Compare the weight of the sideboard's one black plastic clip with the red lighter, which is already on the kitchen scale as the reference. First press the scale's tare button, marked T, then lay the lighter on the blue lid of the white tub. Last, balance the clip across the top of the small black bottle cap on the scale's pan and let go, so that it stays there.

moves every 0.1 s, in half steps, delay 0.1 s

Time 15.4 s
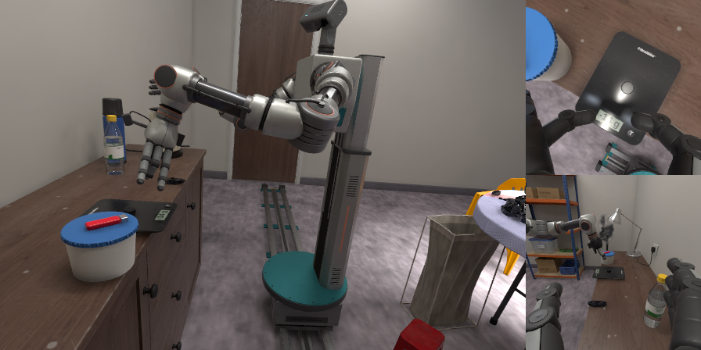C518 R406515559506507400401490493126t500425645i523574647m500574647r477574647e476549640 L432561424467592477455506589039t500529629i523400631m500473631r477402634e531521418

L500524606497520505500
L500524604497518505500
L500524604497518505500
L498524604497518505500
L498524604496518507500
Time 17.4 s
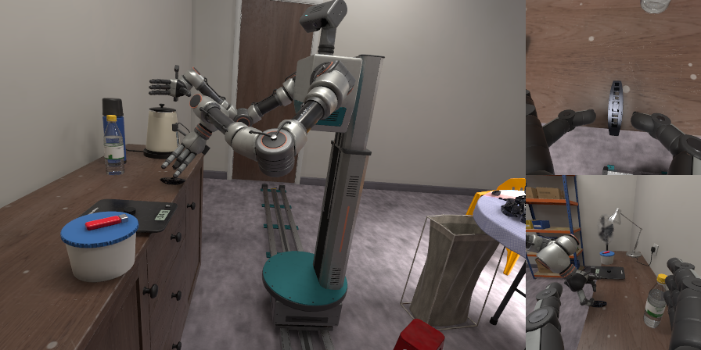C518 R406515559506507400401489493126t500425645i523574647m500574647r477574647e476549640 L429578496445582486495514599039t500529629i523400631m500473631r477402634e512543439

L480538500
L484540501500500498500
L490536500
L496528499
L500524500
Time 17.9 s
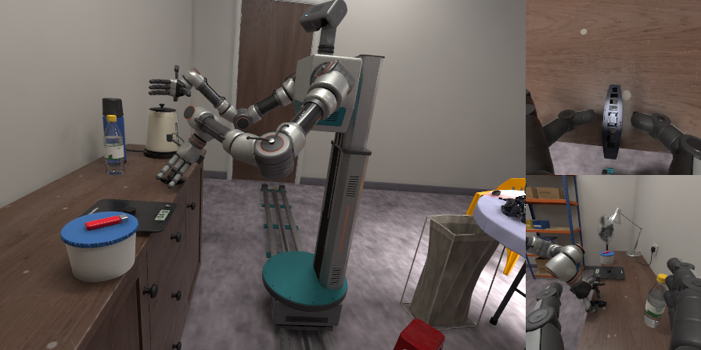C518 R406515559506507400401489493126t500425645i523574647m500574647r477574647e476549640 L425588496446583486495514599039t500529629i523400631m500473631r477402634e512546442

L500516500
hold
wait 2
Lt500493500i500498498m500506500r500495495
Lm500511500
Lm500511500
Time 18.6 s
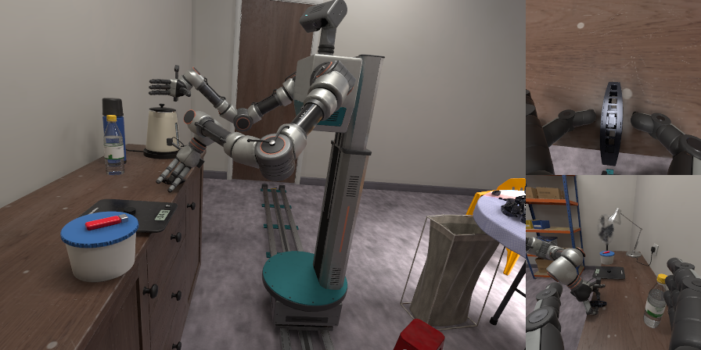C518 R406515559506507400401489493126t500425645i523574647m500574647r477574647e476549640 L425590496446583486495514599037t500528629i523400631m500474631r477402634e513547442

Lm500505500
Li500497497m500503500
Lt500498500
Lt500502499m500502499
Lt500500499i500499499m500505498r500497498
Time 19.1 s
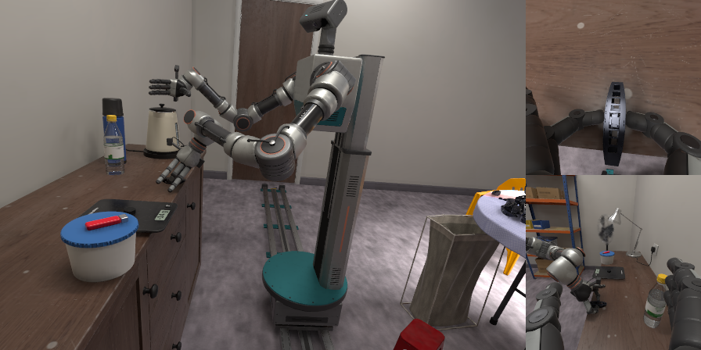C518 R406515559506507400401489493126t500425645i523574647m500574647r477574647e476549640 L425590496446583486495514599022t500522629i523401632m500483631r477402633e513547442

L502494500i500502502m500505497r500501501
L502484500t500496499i500504503m500506498r500504503
L504470499i500504503r500506504
L506456499i500504503r500505504
L506456501i500505504r500506504
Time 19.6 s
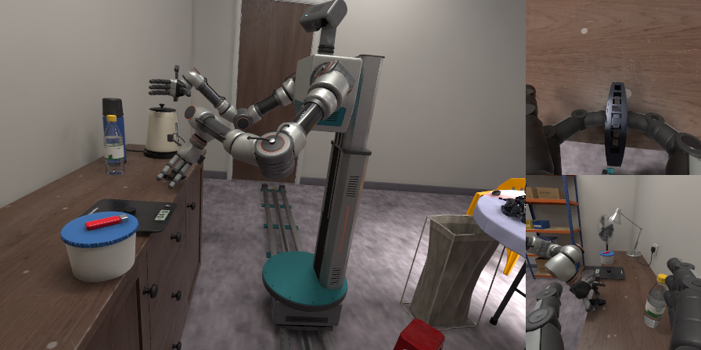C518 R406515559506507400401489493126t500425645i523574647m500574647r477574647e476549640 L426585496446583486495514599020t500523629i523406636m500485630r477406636e513546441

L504466501r500506504
L502480500i500502502r500503502
Lr500503502
hold
L500500500
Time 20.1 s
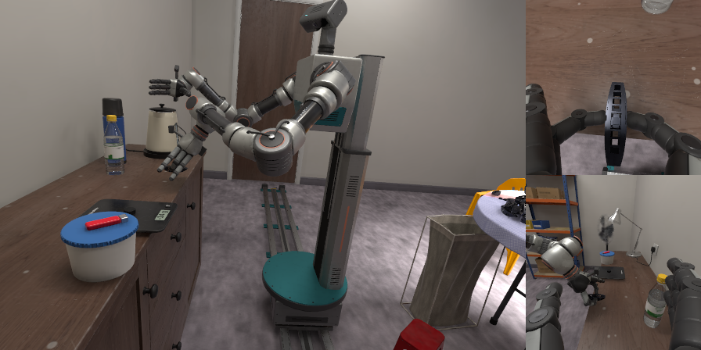C518 R406515559506507400401489493126t500425645i523574647m500574647r477574647e476549640 L427579496446583486495514599020t500522629i523411640m500485630r477412640e511543440

hold
L500498492
L498496479
L498492461e518492481
L498488442500498498500
L498486426
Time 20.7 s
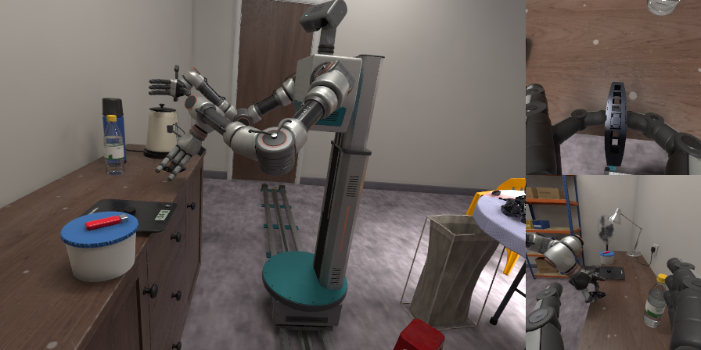C518 R406515559506507400401489493126t500425645i523574647m500574647r477574647e477548640 L426578491446583486495514599020t500522629i523411640m500485630r477413641e513542438

L499484412500498500500
L498486405
L498490403
L498492403500498500500
L498494405
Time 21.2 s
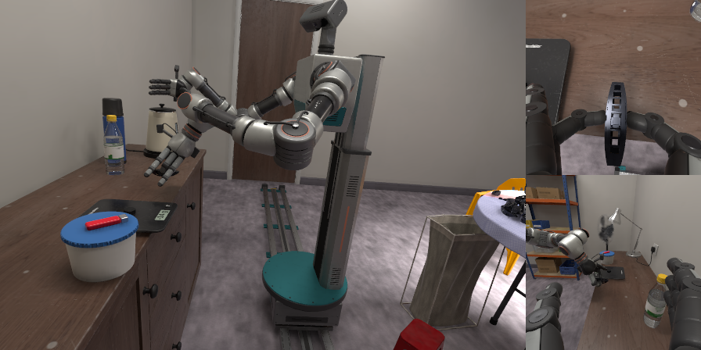C518 R406515559506507400401489493126t500425645i523574647m500574647r477574647e477548640 L426575468447583485494514599020t500522629i523411640m500485630r477413641e524533426

L498498405
L498502405500498500500
L497502411
L498504422
L499504438500498502500
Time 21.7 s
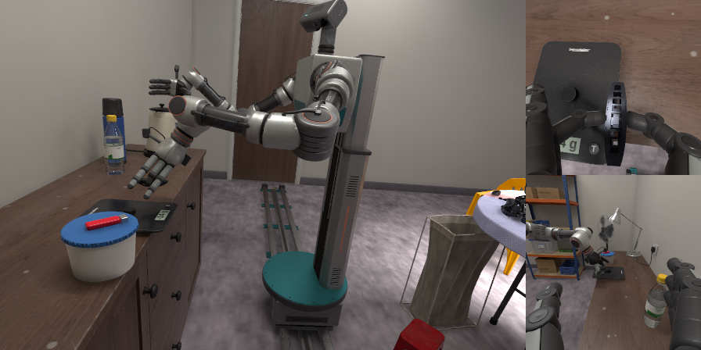C518 R406515559506507400401489493126t500425645i523574647m500574647r477574647e477548640 L426574442447583484492514599020t500522629i523411640m500485630r477413641e533525419

L499504457
L499502475
hold
hold
hold
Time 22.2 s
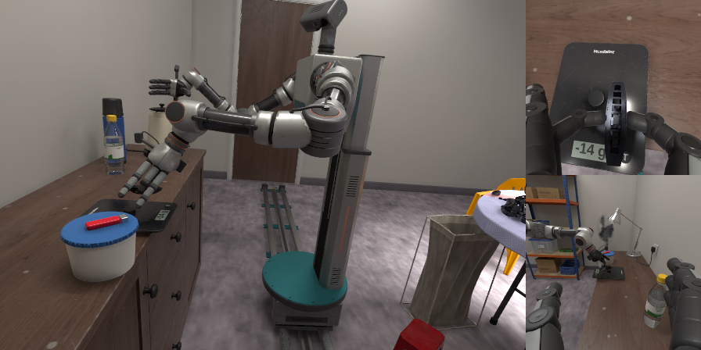C518 R406515559506507400401489493126t500425645i523574647m500574647r477574647e477548640 L426575432446583484492514599020t500522629i523411640m500485630r477413641e536523417

L492506488
L485512476
L477516466
L474518462
L478520469
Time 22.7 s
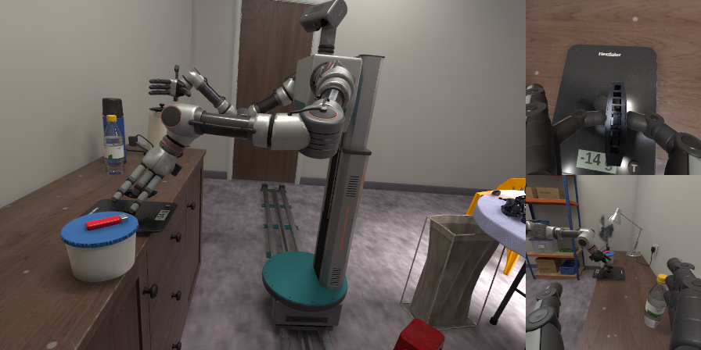C518 R406515559506507400401489493126t500425645i523574647m500574647r477574647e477548640 L423577427447583484492514599020t500522629i523411640m500485630r477413641e535524418

L486522479
L494522489
L499518496
hold
hold
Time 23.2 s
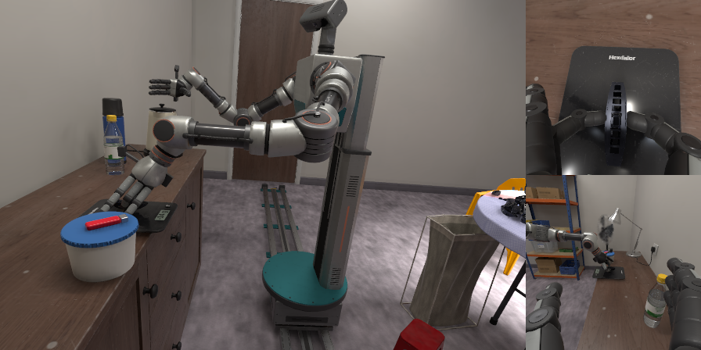C518 R406515559506507400401489493126t500425645i523574647m500574647r477574647e477548640 L419582422446583484492514599020t500522629i523411640m500485630r477413641e532527420

hold
hold
hold
hold
hold
